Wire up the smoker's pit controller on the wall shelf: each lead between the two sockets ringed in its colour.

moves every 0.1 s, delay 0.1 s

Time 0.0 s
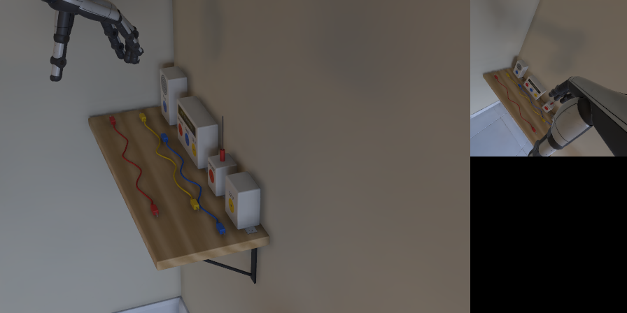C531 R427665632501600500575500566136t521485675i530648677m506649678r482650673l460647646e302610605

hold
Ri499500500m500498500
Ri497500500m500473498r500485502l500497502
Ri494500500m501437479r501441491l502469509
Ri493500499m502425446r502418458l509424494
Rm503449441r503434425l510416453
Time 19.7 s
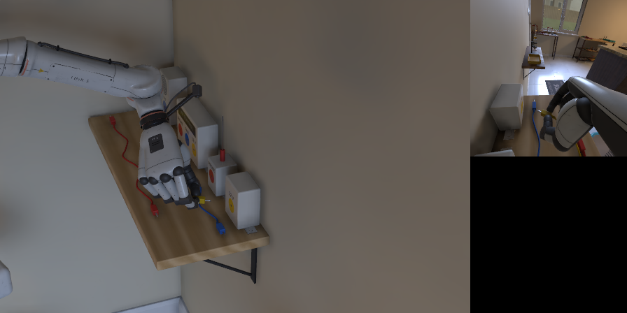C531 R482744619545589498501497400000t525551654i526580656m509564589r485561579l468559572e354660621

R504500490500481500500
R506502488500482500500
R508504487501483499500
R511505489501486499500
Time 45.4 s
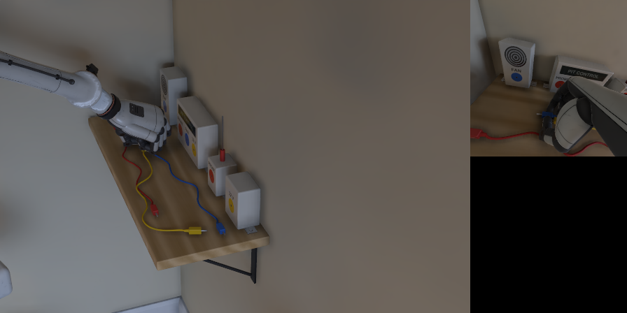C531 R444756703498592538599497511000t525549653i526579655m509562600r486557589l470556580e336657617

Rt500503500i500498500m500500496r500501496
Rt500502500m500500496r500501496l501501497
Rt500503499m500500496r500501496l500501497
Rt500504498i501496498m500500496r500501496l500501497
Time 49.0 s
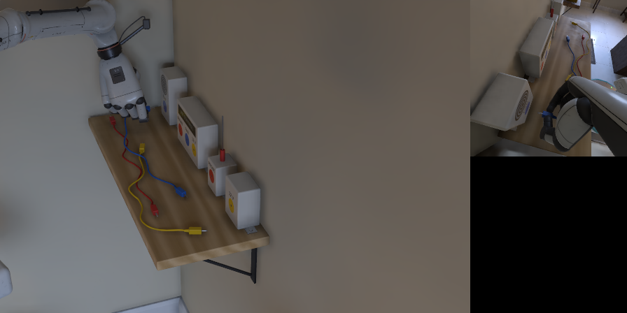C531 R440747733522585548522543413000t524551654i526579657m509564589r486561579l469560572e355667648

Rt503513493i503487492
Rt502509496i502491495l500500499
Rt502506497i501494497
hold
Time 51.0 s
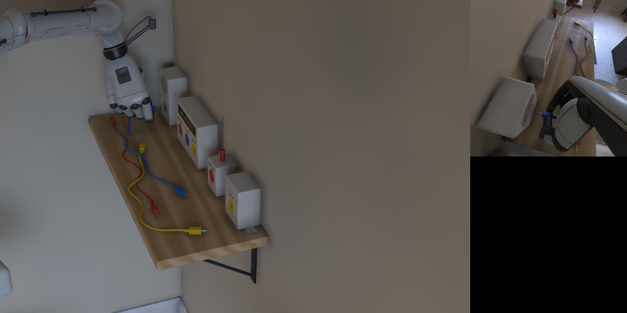C531 R444747733521585548522544413000t525550654i526579657m509564589r486561579l469560571e357668649

R505499501
R505499501
R505499501
R504499500
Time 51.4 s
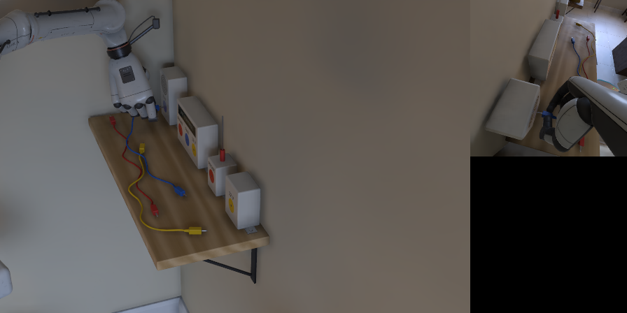C531 R446747734521585548522544413000t525550654i526579657m509564589r486561579l469560571e359669650

R503499500
R503499500
hold
Rt501508497i501493497
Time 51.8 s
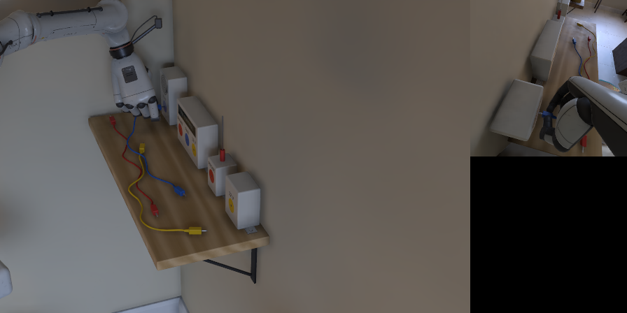C531 R448747735521585548522544413000t525550654i526579657m509564589r486561579l469560571e359670651

Rt502509496i502491495
Rt502511495i502490494
Rt503515493i503486492m500500501l501500501
R501498499500500501500t503522488i504479487r500500501
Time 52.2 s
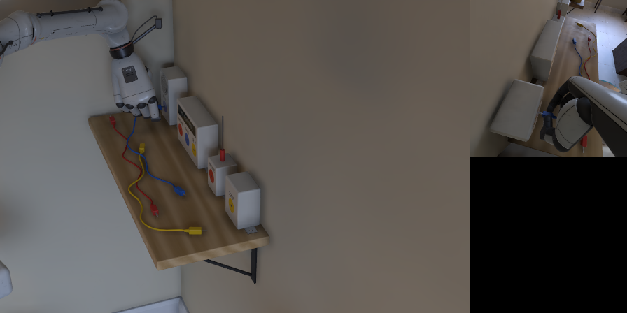C531 R448747735522585548522544413000t524550654i526579656m509564589r486561579l469560572e359670651

R501497500499500503500t504525486i505476485
Rt504526486i504475484
R501499500r499500499
R502499499i505475484
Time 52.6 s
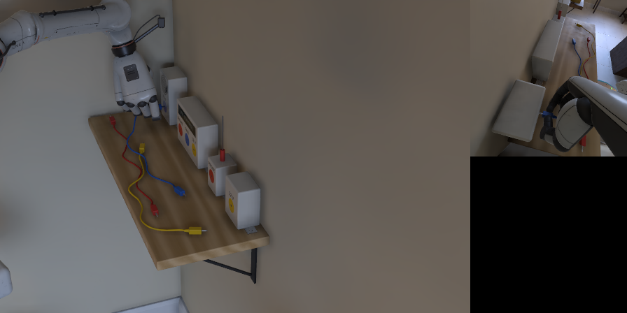C531 R448747735519586547521543412000t524551654i527579657m509564589r486561580l469560572e360671652

hold
R502499500
hold
R502499501
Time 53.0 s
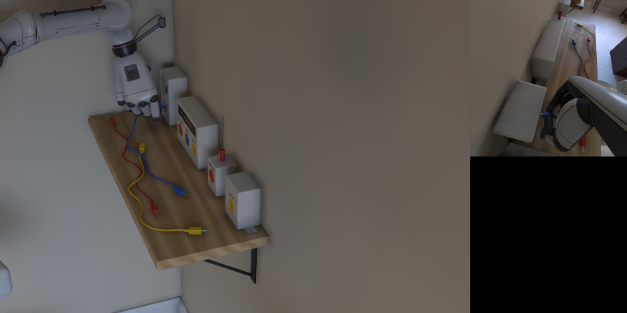C531 R448747735519586547521543412000t523551654i526579657m509564589r485561580l469560572e361671652

R503500501
R504500501
R504499502
R505500502
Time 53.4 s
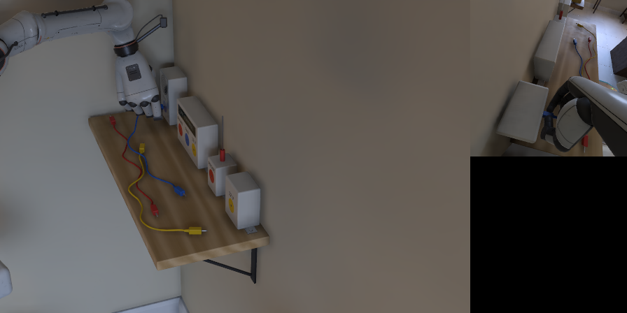C531 R449747735519586547521543412000t522551654i526580657m509564589r485561580l469560572e362672653

R505500502
R506500502
R506500502
R505499501
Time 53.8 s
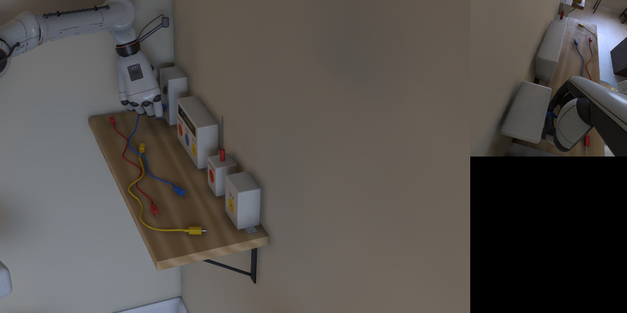C531 R451747736520586547521543412000t522552653i526580657m509564589r485561580l469560572e363673654

Rt508525487
R503498500
R503497499
R502497499
R500498499
hold
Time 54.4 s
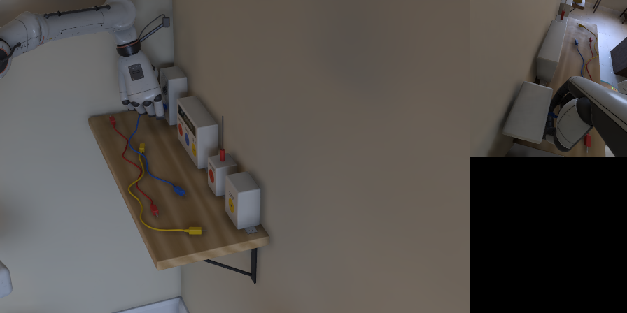C531 R451747736520586547521543412000t522552653i526580657m509564589r485561580l469560572e363673654

R500498499
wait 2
Rt504513494i503486492
Rt499500500i500499500l500500501
Rt500499500i500501500l500500501
Rt500498500i499501500l501500500
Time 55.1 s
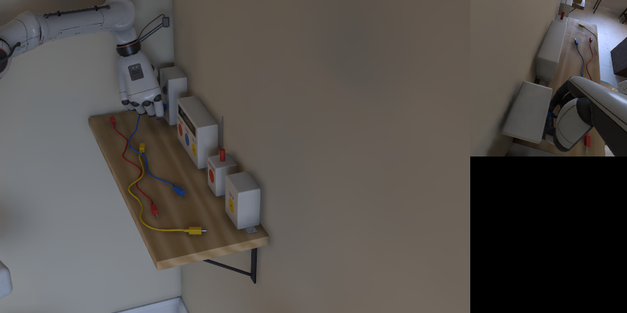C531 R451747736520586547521543412000t521551654i526581658m509564589r485561580l468559573e362672654

Rt501498500i500502500l501500500
Rt501498500i500502500
R499499499t501492500i499509499m500498506r501497504l501498503
Rt501494501i499507499m500499508r501496505l500498504
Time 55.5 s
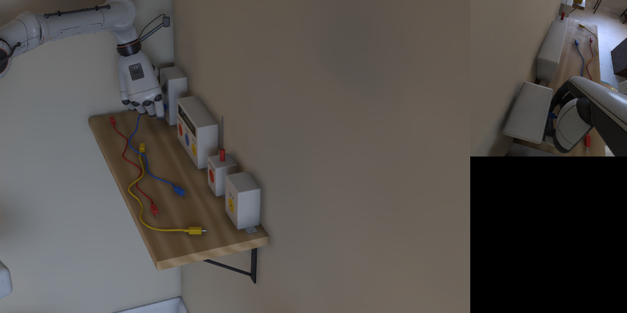C531 R451747736519586547521543412006t522547654i525585658m509563591r486560581l469559573e363672654

Rt501497501m500500508r500498508l501497508
Rt501500501m500500508r500499505l501499505
Rt501501500m500500503r500500503
Rm499500503r500500503l501500502
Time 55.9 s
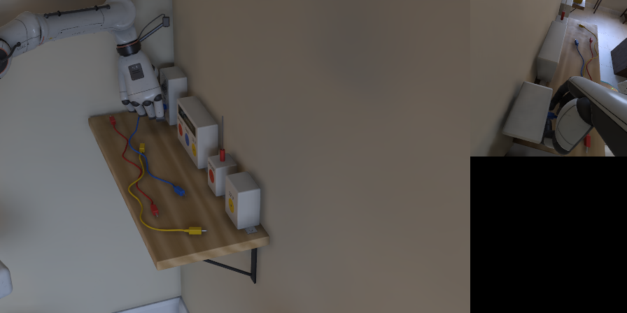C531 R451747736519586547521543412012t524544655i525590657m509563601r486557588l469556580e362672654

Rm499500503r500500503l500500502
R499499498m500499504r500500503l500500502
Rr500500503l500500502
R499499499
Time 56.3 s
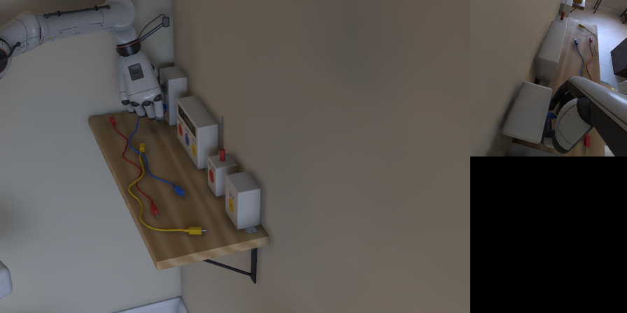C531 R450747736519586547521543412011t524544654i525590657m509562605r486557592l469556583e362672653

R498498499l501499502
R497496498
R495492497
R492487496500499500500
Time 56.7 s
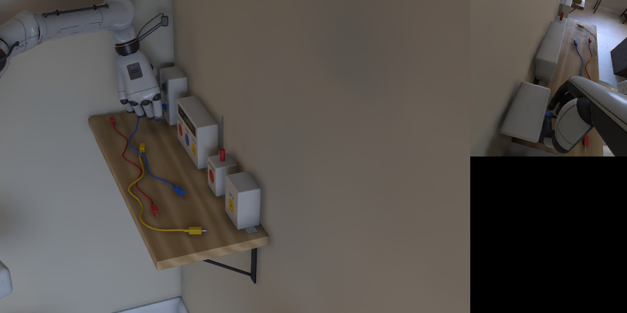C531 R449745735519586547521543412011t524544654i525590657m509562605r486557594l470555585e361671653

R487485495500497500500
R481485492500494500500
R480489491500493501500
R486492494500495501500
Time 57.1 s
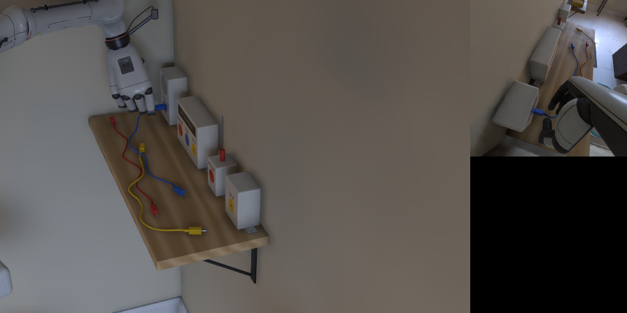C531 R442740733516586549528544414011t524544654i525590657m509562605r486557594l470555585e356667647

R492496496
R497499498499499500500
R499499499
hold
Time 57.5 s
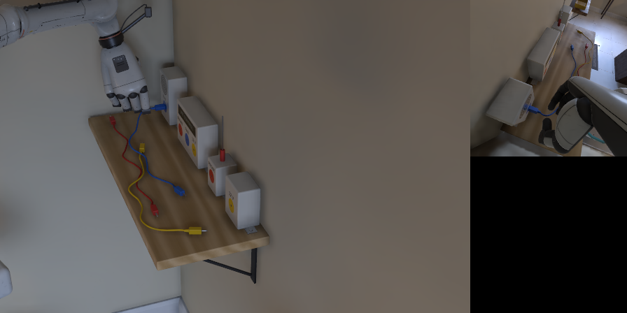C531 R440739732514586548530543415011t524544654i525590657m509562605r486557594l470555585e355666645

hold
hold
R501500493499502500500t500499500
R502500485498505499500
R505501475497509498500
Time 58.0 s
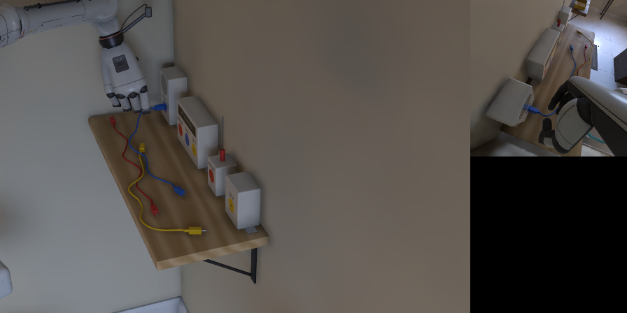C531 R441739730516587547528542414011t524544654i525590657m509562605r486557594l470555585e354665645

R507502465495513497500
R508504459493515498500
R509504456492516498500
R510504456492516499500
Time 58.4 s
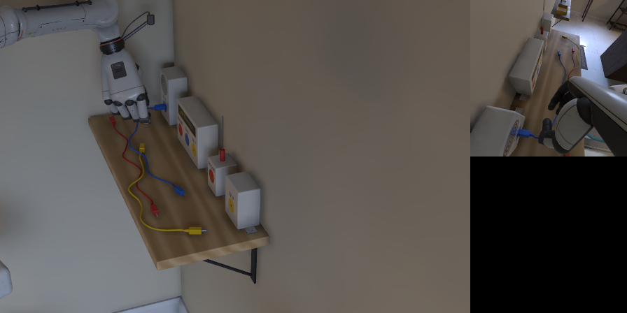C531 R445741714527589536512534407012t524543654i525590657m509562605r486557594l470555585e354664642

R510504455492516499500
R510504455491517499500
R510504455491517500500
R510505456491517500500
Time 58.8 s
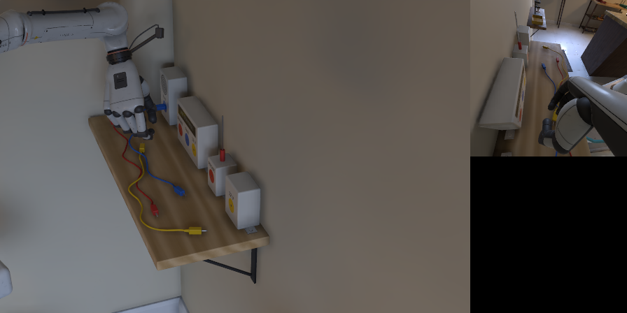C531 R450743694536592518489523403012t524543654i525590657m509562605r486557594l470555585e357665641

R510505456491516501500
R510505456491516501500
R510504456492516501500
R510505456492516502500
